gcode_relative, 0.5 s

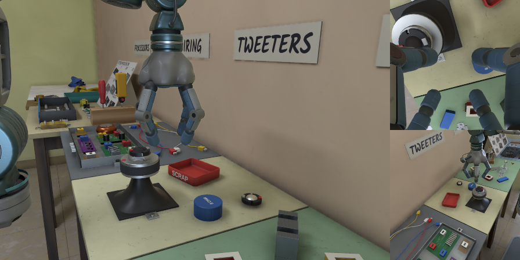R 533 37 162, 1 0 -100, 56 -83 1, 65, tips 0 -42 157, 42 0 157, 0 42 157, -42 0 157. Base. Camera 381 -520 318, 34 91 -25, 94 -35 1

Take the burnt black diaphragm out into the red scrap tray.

G91 G1 X-45.5 Y38.6 Z-8.1 A0.1 B0.0 C-55.3 S64.8
